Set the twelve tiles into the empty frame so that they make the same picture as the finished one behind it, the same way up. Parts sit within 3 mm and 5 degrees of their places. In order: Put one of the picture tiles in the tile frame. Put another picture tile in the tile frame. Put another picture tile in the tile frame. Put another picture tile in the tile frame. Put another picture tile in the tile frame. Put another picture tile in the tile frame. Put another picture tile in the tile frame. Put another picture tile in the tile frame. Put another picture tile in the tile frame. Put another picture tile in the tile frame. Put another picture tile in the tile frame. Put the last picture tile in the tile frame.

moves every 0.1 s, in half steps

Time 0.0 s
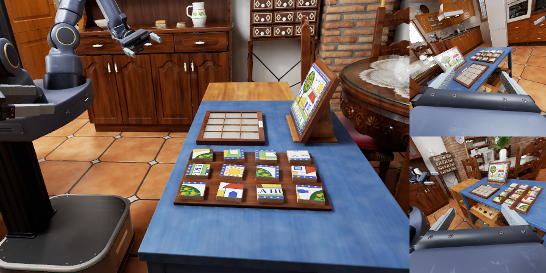C523 R410543418570523567566514426110e350465420 L442539562559516421422535449110e379457615

R498498502 L498498502
B502498500
B508491500
L500500498 B517482499
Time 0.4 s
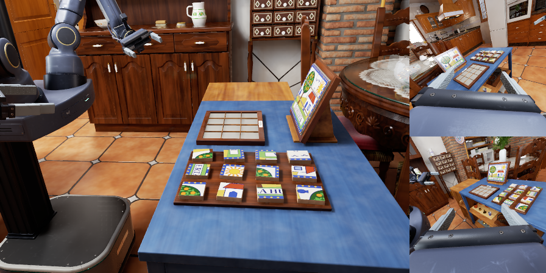C523 R411542416570523567566514426110e351465418 L444539560559516421422535449110e380457613

B525473499
B532466498
B537460498
B541456498
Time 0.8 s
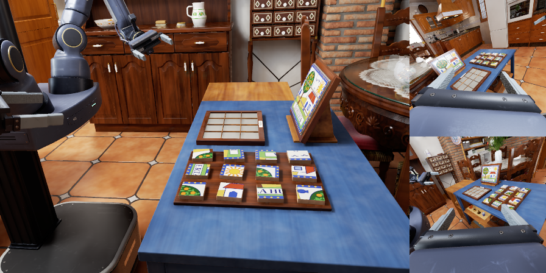C523 R424543398571523567566514426110e362465403 L457539542559516421421535449110e392457598

R500500498 L500500500 B544454498
B545452498
B544453498
B542455498
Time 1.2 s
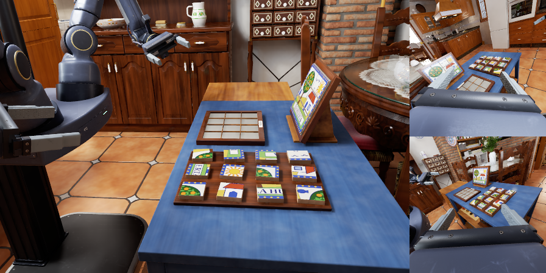C523 R440543376571523567565514426110e378465381 L474539519558516420421535450110e409457576

B539459498
B532466498
B525473499
B518481499
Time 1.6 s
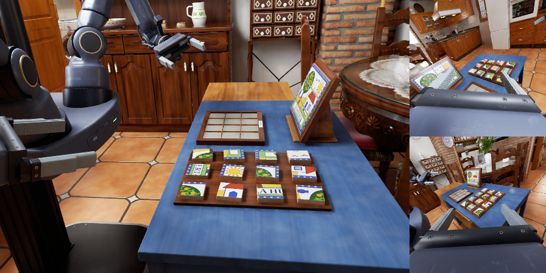C523 R451543360571523566565514425110e390465364 L486539503558517420421535450110e422457559

B510490499
hold
hold
hold
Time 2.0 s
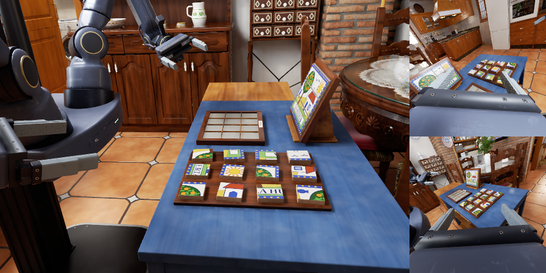C523 R452542359571523566565514425110e392465361 L487539502558516420421535450110e425457556

hold
hold
hold
hold
L503506488505500507464
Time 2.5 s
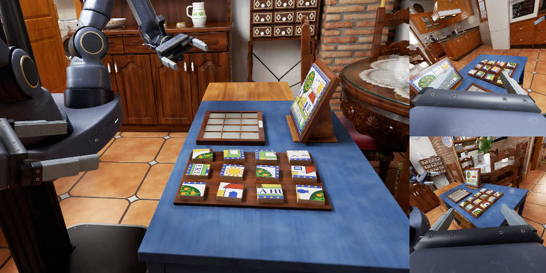C523 R452543358571523566565514425110e393465361 L487539502558516420421535450110e425457556

L509514473513502513500
L515524457520504518500
L518532448526506521500
L520538440530506523500
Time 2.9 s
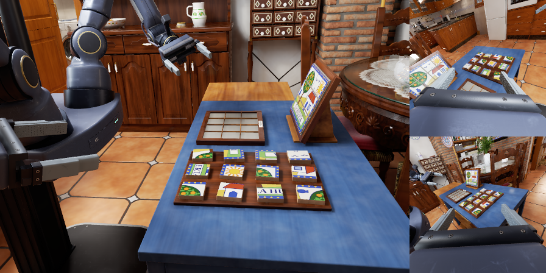C523 R452543358571523566565514425110e393465361 L490544493552534422415531457099e425455553

L523542434530506523500
L523544432526508521500
L521544432524510519500
L521542434522510516500
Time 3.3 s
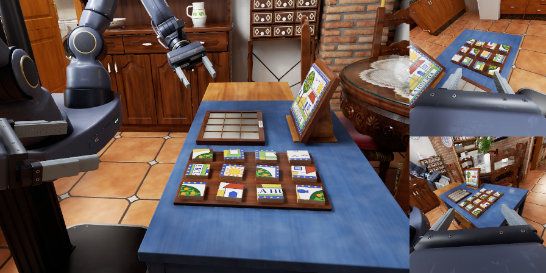C523 R452543358571523566565514425110e393465361 L496554478540557428408525469074e435457548

L521542434521512514500
L521544436517514514500
L521544436515514512500
L521542434511514511500
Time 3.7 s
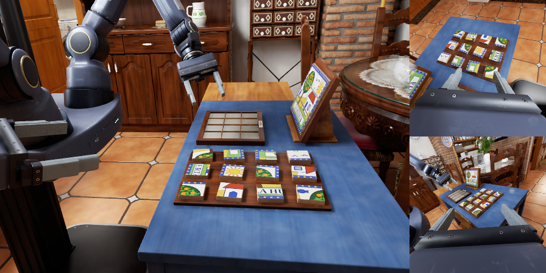C523 R453543358571523566565514425110e393465361 L500564464527569433404519481074e450461537

L519540434507516511500
L521542436503518508500
L521542436499518508500
L521542438497516508500
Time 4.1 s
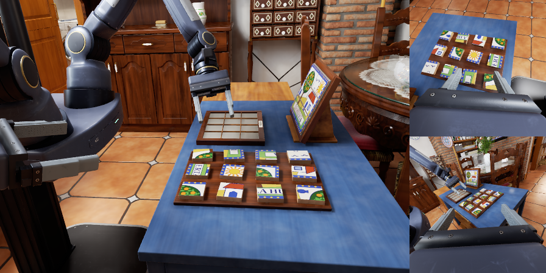C523 R452543358571523566565514425110e393465361 L505573449513573433401512494074e461468521

L521540436493518507500
L521540436491518509500
L521540438489518509500
L518538444487518509500
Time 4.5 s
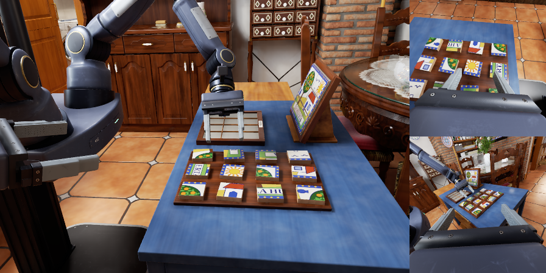C523 R452543358571523566565514425110e392465361 L510582435499570428400506507074e472481510

L517536452485518508500
L514530463485514508500
L508520477489510507500
L503512488494506503500
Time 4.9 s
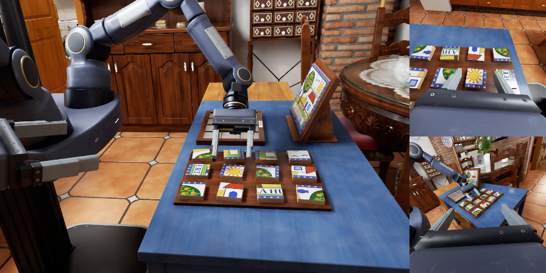C523 R452543358571523566565514425110e392465361 L513589426486562423402500518074e479495505

L500506496496504502500
hold
hold
hold
hold
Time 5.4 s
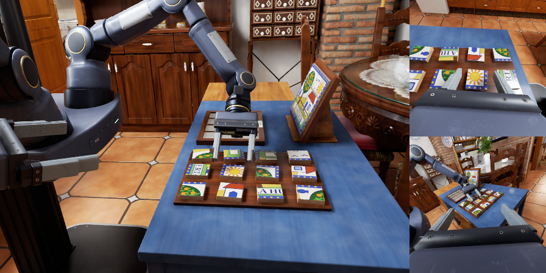C523 R452543358571523566565514425110e392465361 L513590425484561422402500520074e480498505

hold
L498496502
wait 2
L498498502
hold
L498502502
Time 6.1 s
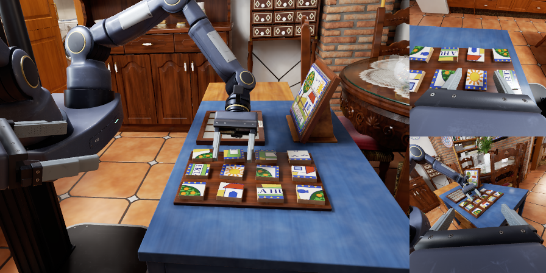C523 R452543358571523566565514425110e392465361 L513590425484561422402500520074e480497505

L498518502
L498534500500502500500
L498530500
L500514502
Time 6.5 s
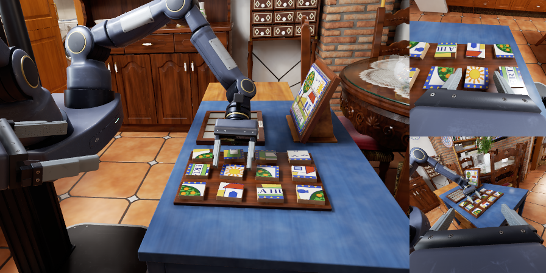C523 R453543358571523566565514425110e392465361 L513595425483561422402499521074e481502504

hold
L498500502
L498498502500500498472
hold
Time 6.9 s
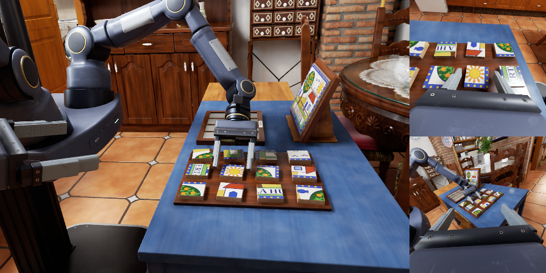C523 R452543358571523566565514425110e392465361 L513596425483561422402500521073e481502504

hold
hold
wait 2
L500496502
L500480502500492500500
